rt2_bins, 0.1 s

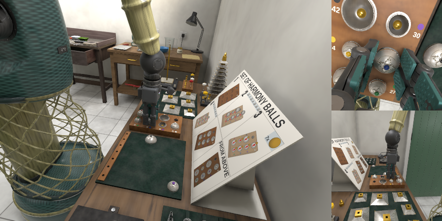R 620 -145 50, 1 0 -100, -5 -100 0, 35. Camera 705 -696 429, -4 86 -52, 99 10 8

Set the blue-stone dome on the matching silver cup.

0 128 128 127 128 128 128 153
